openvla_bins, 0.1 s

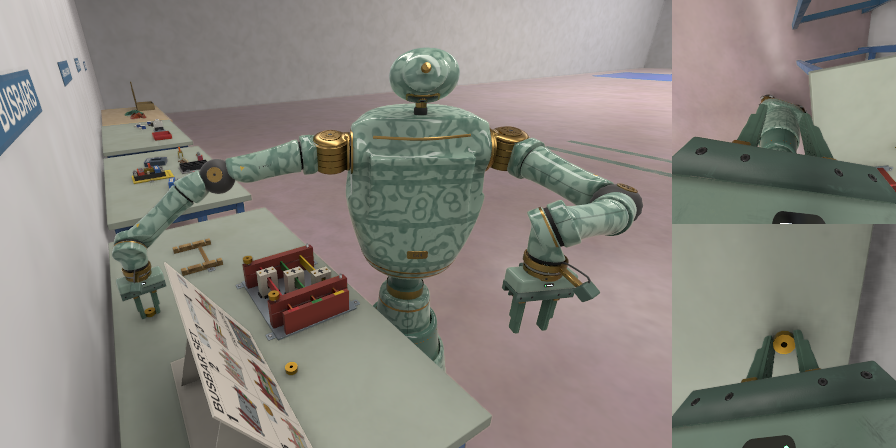R -531 248 1054, 2 90 43, -81 27 -52, 28. L 371 193 713, 2 90 43, -99 7 -9, 46. Base. Camera 1532, -2 -90 -43

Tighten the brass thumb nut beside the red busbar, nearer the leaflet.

129 124 126 128 126 127 41 128 128 128 128 128 128 107 128 128 128
